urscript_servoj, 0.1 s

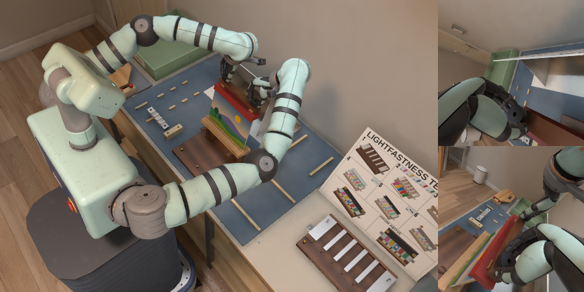R joints 86 34 -42 56 144 -117 -2, 551 -74 322, -22 -1 -98, 4 100 -2, 22, tips 13 22 105, 18 57 105, 4 58 105. L joints 119 25 -101 59 149 -133 158, 553 75 323, -23 0 -97, -43 -90 10, 26, tips 13 -20 105, 17 -60 105, 3 -58 105. Torso joints 275. Base. Camera -46 -626 1192, 37 45 -81, 78 -62 1
servoj([1.5043, 0.5856, -0.7328, 0.9734, 2.5158, -2.0448, -0.0316]) # right
rq_move(184) # right
set_thumb([0.013, 0.022, 0.105]) # right
set_index([0.018, 0.057, 0.105]) # right
set_middle([0.004, 0.058, 0.105]) # right
servoj([2.0729, 0.4365, -1.7638, 1.0217, 2.5980, -2.3129, 2.7621]) # left
rq_move(171) # left
set_thumb([0.013, -0.020, 0.105]) # left
set_index([0.017, -0.060, 0.105]) # left
set_middle([0.003, -0.058, 0.105]) # left
set_torso([0.275])
set_base([0.000, 0.000, 0.0000])

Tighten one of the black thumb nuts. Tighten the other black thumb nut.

servoj([1.4821, 0.6316, -0.7453, 1.0842, 2.4214, -1.9319, 0.0788]) # right
rq_move(233) # right
set_thumb([0.014, 0.037, 0.100]) # right
set_index([0.017, 0.047, 0.102]) # right
set_middle([0.004, 0.052, 0.103]) # right
servoj([2.0488, 0.4964, -1.6911, 1.1249, 2.4785, -2.2521, 2.6628]) # left
rq_move(231) # left
set_thumb([0.015, -0.040, 0.099]) # left
set_index([0.017, -0.044, 0.101]) # left
set_middle([0.003, -0.052, 0.103]) # left
set_base([0.000, 0.000, 0.0002])
